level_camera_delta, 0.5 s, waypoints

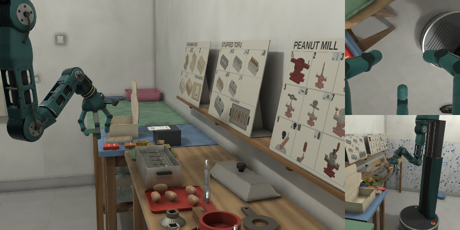R -294 341 1421, 7 99 7, -70 10 -71, 71, tips 0 -44 152, 38 22 153, -38 22 152. Base. Camera 1259, 0 19 98, 100 0 0

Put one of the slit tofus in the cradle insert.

R521503516528555532485t500509500i493496500m507496500 B500500500
